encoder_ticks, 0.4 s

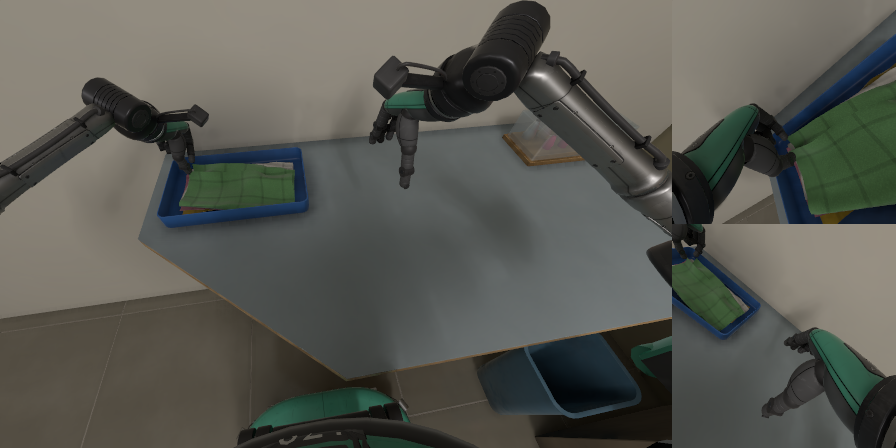R joints 53 53 -36 127 53 -88 45, 476 -160 180, -1 8 -100, 99 16 0, 96, tips 15 -12 123, 21 104 125, 4 106 125, -13 106 122, -28 104 102. L joints 68 41 -61 79 44 -64 33, 657 240 59, 0 7 -100, -100 3 0, 12, tips 15 -28 124, 15 -66 125, 6 -44 74, -10 -41 66, -22 -39 59. Torso joints 247. Base. Head -9 46. Camera 131 -12 471, 60 -10 -80, -15 -99 2
2647,2646,1638,3487,2648,1043,2565,96,15,-12,123,21,104,125,4,106,125,-13,106,122,-28,104,102,2821,2516,1351,2948,2554,1319,2428,12,15,-28,124,15,-66,125,6,-44,74,-10,-41,66,-22,-39,59,247,0,0,2048,1950,2570

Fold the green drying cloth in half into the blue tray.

2647,2646,1638,3488,2648,1043,2565,96,15,-12,123,21,106,124,4,106,125,-13,107,122,-28,104,102,2836,2536,1366,2989,2568,1279,2430,23,15,-20,124,15,-74,125,6,-44,73,-10,-41,66,-21,-39,59,247,0,0,2048,1949,2570
